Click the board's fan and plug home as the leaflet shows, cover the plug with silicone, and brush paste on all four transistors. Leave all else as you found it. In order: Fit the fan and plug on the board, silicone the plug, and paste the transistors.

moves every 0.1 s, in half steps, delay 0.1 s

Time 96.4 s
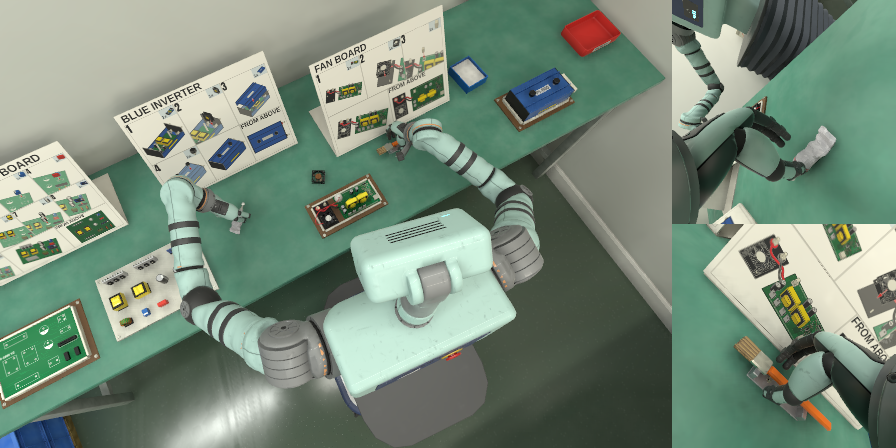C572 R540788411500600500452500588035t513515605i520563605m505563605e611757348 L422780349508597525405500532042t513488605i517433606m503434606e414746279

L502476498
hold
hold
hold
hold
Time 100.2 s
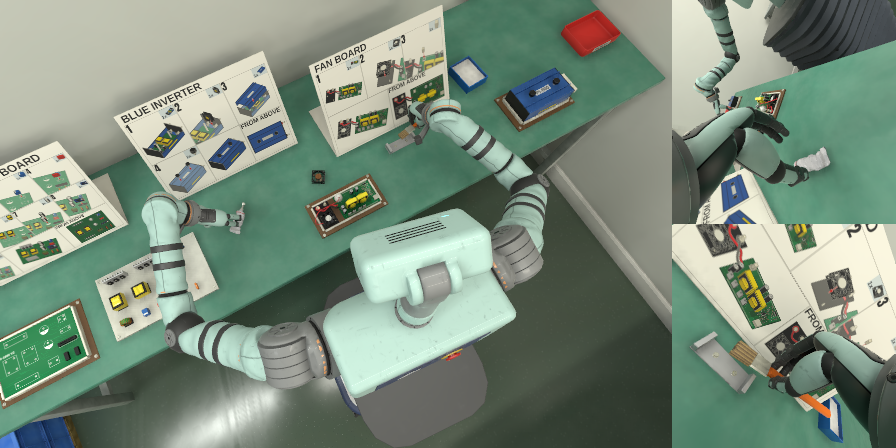C572 R556774421514599509452499588007t512528605i521546606m505549605e618748352 L417771339502598520400503493049t513492605i518430606m503430606e409745264

R583470547513500479500 L484480463494466496500e493496452
R581470547513500479500 L484480463494464498500
R581472549515500477500t504518493i496489495 L484482465492464498500
R579474553515500477500 L486480465492464496500
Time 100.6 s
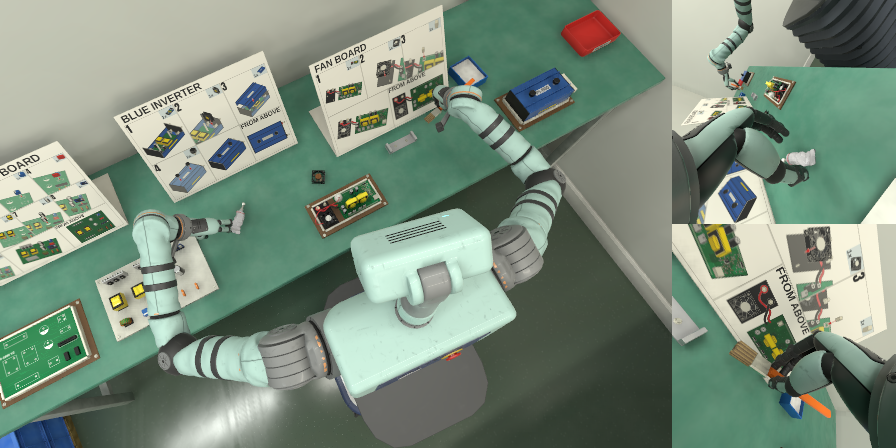C572 R575768432530594518452498588007t512528605i521546606m505549605e624741353 L413768331499599515406504466049t513492605i518430606m503430606e407744253

R577476556517498475500 L484480463494464496500
R575478560520496473500 L484482463494466496500
R570480564520496473500 L484482465492466498500
R568482566522496473500 L484480465492464498500e502488458
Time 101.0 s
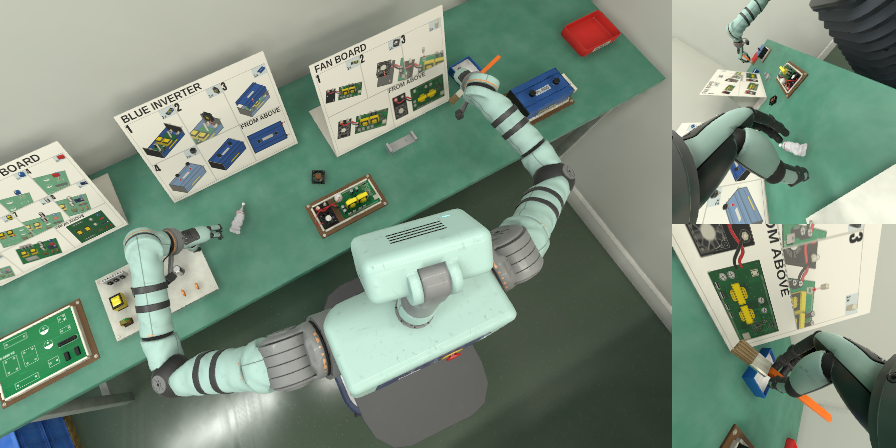C572 R593763446546583530450497586007t512529605i520547606m505549605e627736353 L409764323498600510419504442049t513492605i518430606m503430606e406742241

R568482568524494471500 L484482465494464496500
R564486568524494471500 L484482463494464496500
R542502571522496471500 L484480463492466498500
R516520573522496471500 L486482465492466498500
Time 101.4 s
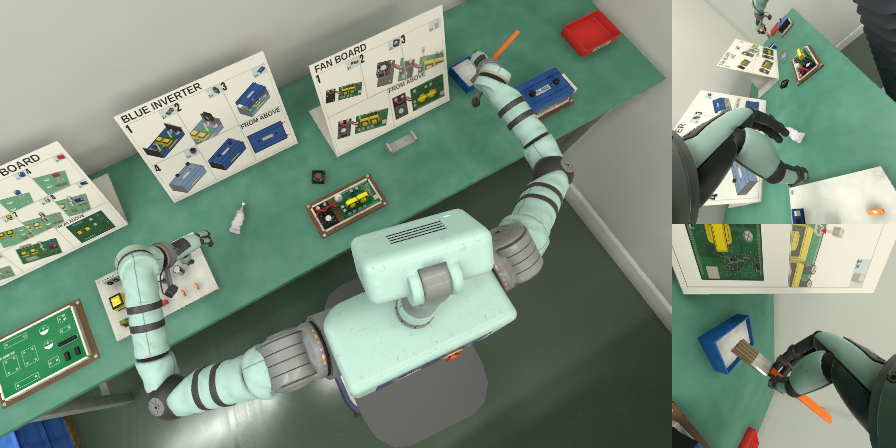C572 R607760462561566544446494584007t512528605i520547606m505549605e625733356 L406760315499600504438503421049t513492605i518430606m503430606e407739231

R494528562519498477500 L488486471494472498500
R483528545515498485500 L489488479496480498500
R485516523508498492500 L495492488498488498500
hold
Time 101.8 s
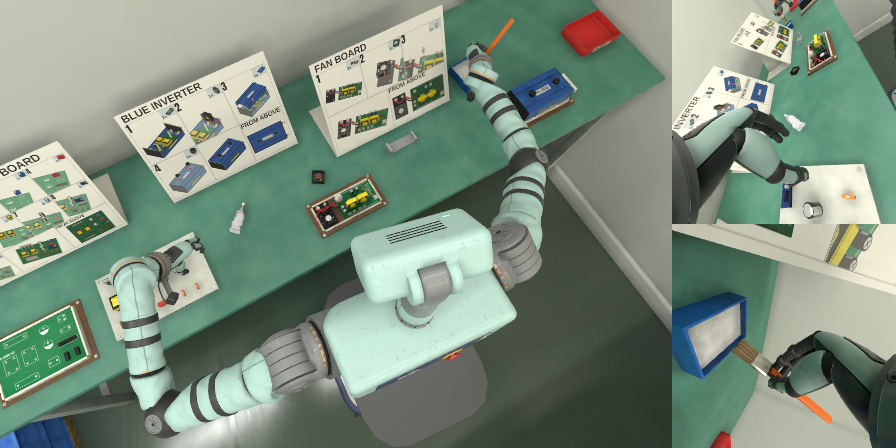C572 R607766475569551551444493582007t513529605i520547606m505549605e611736364 L403757310500600500455500411049t513492605i518430606m503430606e408734223

hold
R498498496
hold
L500498498
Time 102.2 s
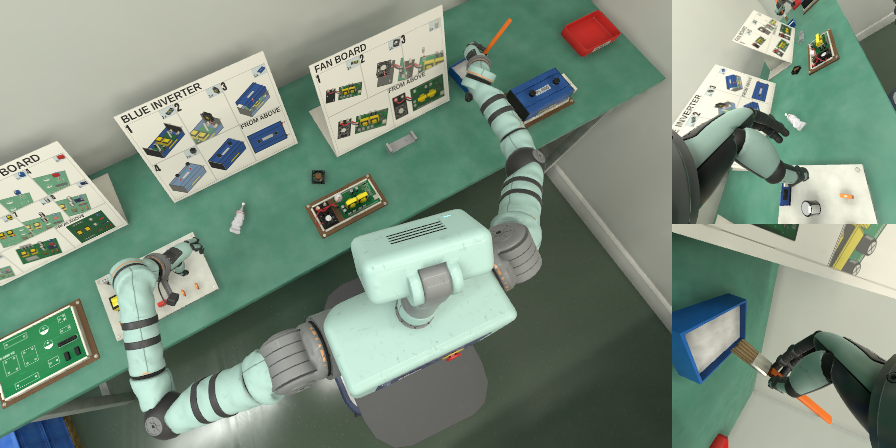C572 R607766475569551552444493582007t513529605i520547606m505549605e611736364 L403757310500600500455500411049t513492605i518430606m503430606e408734223

hold
hold
hold
R500496496
hold
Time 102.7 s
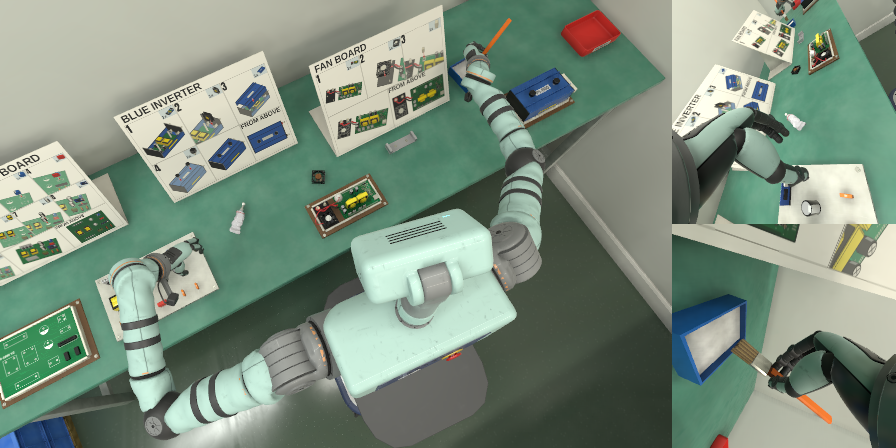C572 R606766475569551552444493582007t513529605i520547606m505549605e611736364 L403757310500600500455500411049t513492605i518430606m503430606e408734223

hold
R496518500498500500500
R490536501496498500500t504517494i498488495m500494497
R490534501
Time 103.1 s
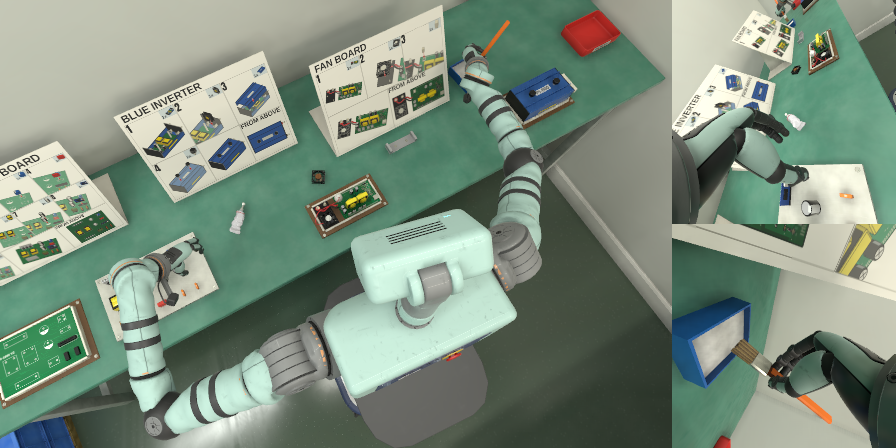C572 R605770475569551551443494582007t513528605i520547606m505549605e609737364 L403757310500600500455500411049t513492605i518430606m503430606e408734223

R496524500498498500500
R502512500
R506506500
R508502502
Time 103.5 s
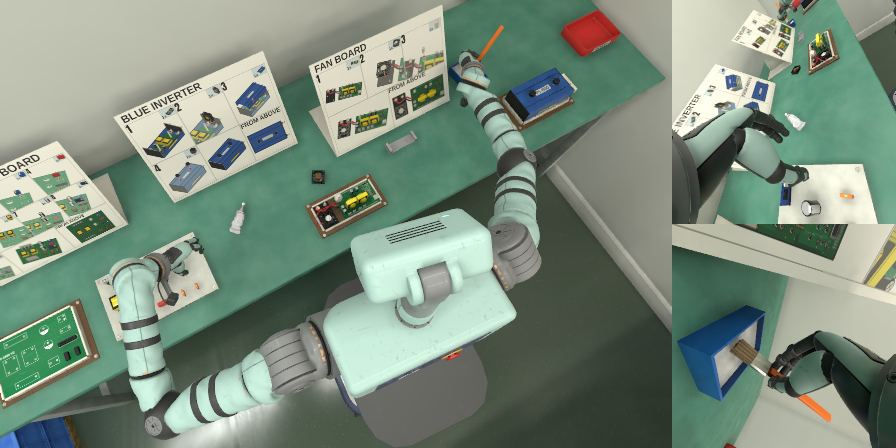C572 R605774476568552552442495582007t513528605i521547606m506549605e607738364 L403757310500600500455500411049t513492605i518430606m503430606e408734223

R510498507
R512496507
R512496505
R512496505
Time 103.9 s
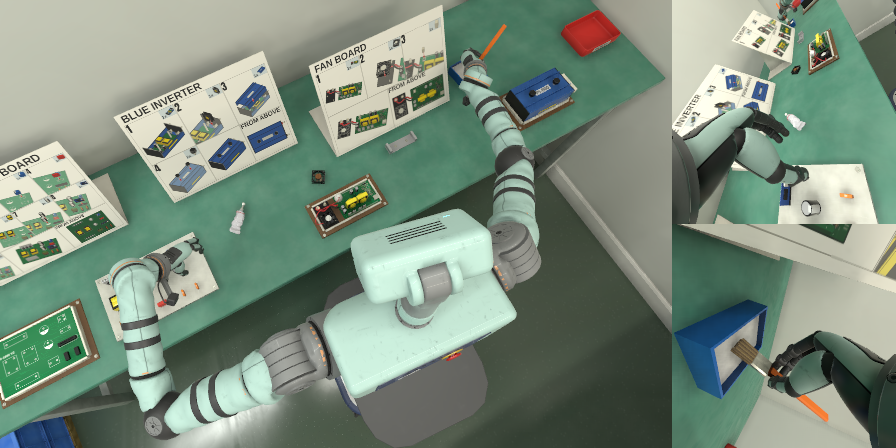C572 R607775477568552552442495582007t513528605i521547606m506549605e605737366 L403757310500600500455500411049t513492605i518430606m503430606e408734223

R512498507
R512496507
R510496505
R512498505
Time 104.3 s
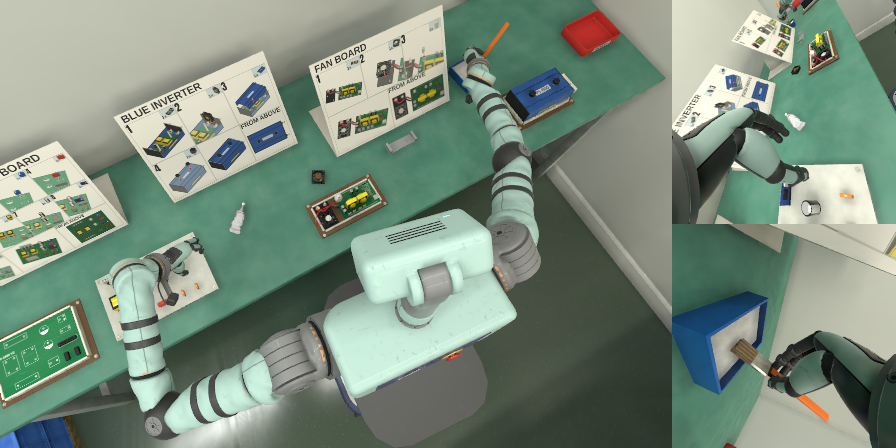C572 R609775479568552552442495582007t513528605i521547606m506549605e603735367 L403757310500600500455500411049t513492605i518430606m503430606e408734223

R510496507
R506496506
R500496504i496487495
R496496500
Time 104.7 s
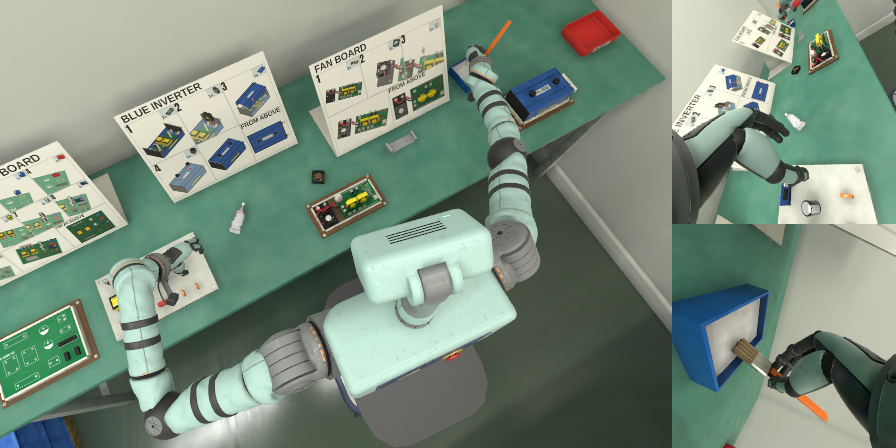C572 R611775481568552552442495582007t513528605i521546606m506549605e599733369 L403757310500600500455500411049t513492605i518430606m503430606e408734223

R496498496
R501498490
R505498486
R507498484
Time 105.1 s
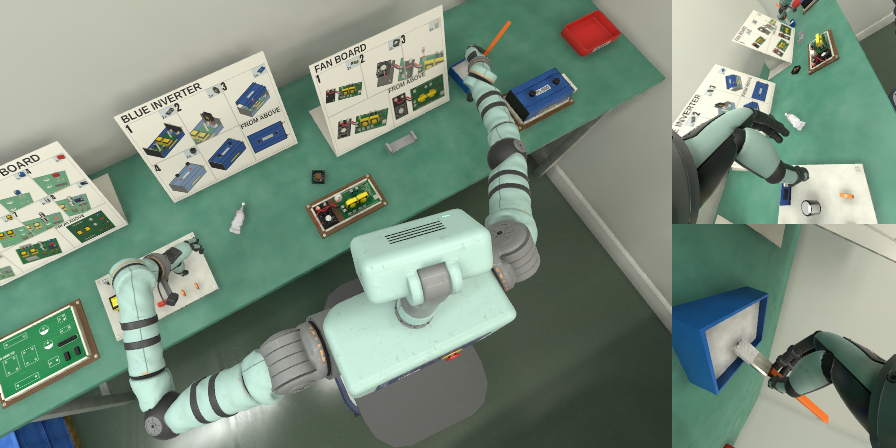C572 R610775480568552551442495582007t513528605i520547606m506549605e600734369 L403757310500600500455500411049t513492605i518430606m503430606e408734223

R505496488
R498496496
R494498502
R494498502
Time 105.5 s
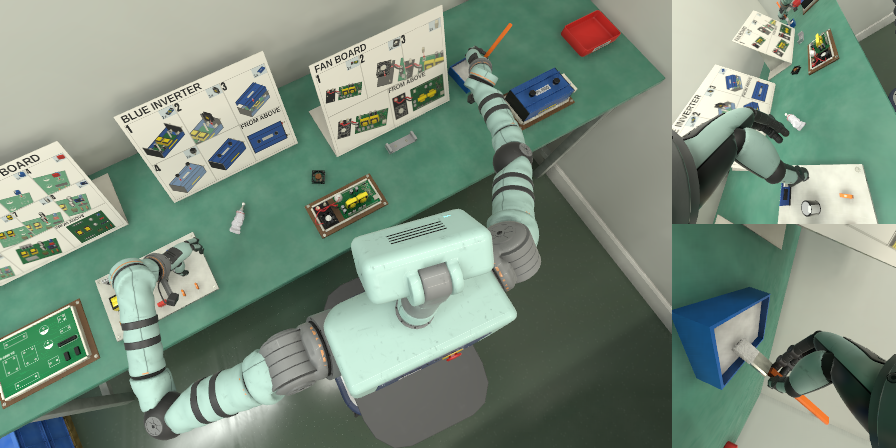C572 R611775479568552552442495582007t513528605i520547606m506549605e603735367 L403757310500600500455500411049t513492605i518430606m503430606e408734223

hold
hold
hold
hold
Re502484508
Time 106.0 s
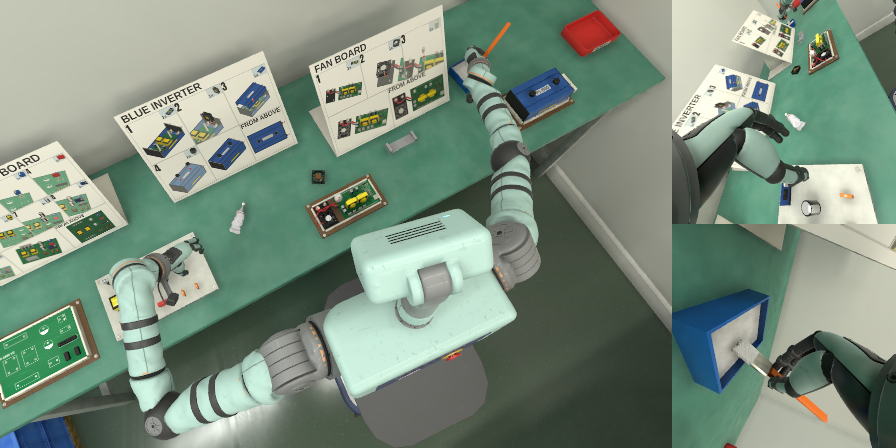C572 R610775480568552552442495582007t513528605i520546606m506549605e602735368 L403757310500600500455500411049t513492605i518430606m503430606e408734223

Re505472510
Re503474510
Re501476510
Re497474512
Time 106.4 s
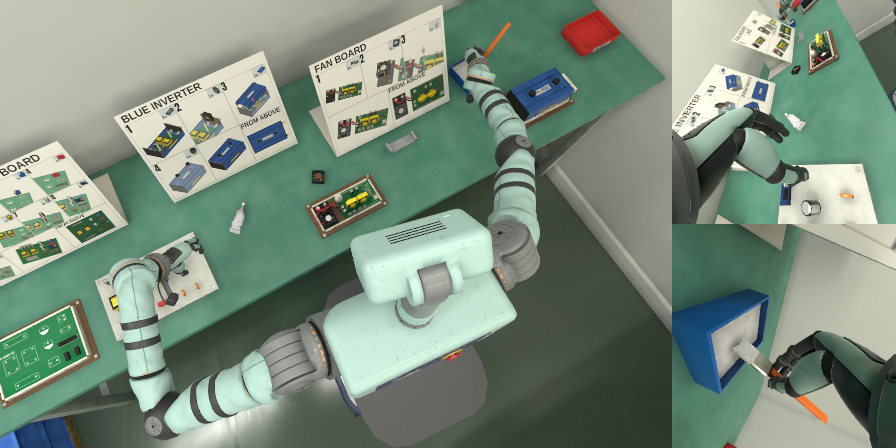C572 R610775480568552552442495582007t513528605i520546606m506549605e604729369 L403757310500600500455500411049t513492605i518430606m503430606e408734223

Re495474514
Re491476512
Re489478509
Re489476509
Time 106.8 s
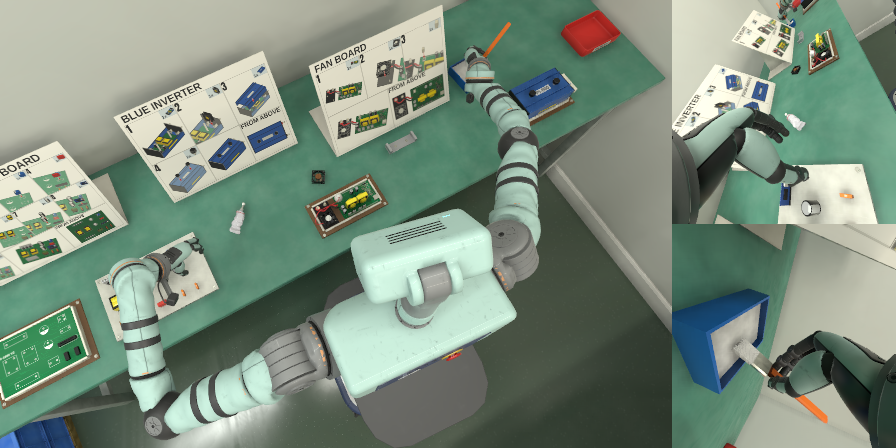C572 R610775480568552552442495582007t513528605i520546606m506549605e603723371 L403757310500600500455500411049t513492605i518430606m503430606e408734223

Re485480511
R500480498
R500456496
R507448480500504500500
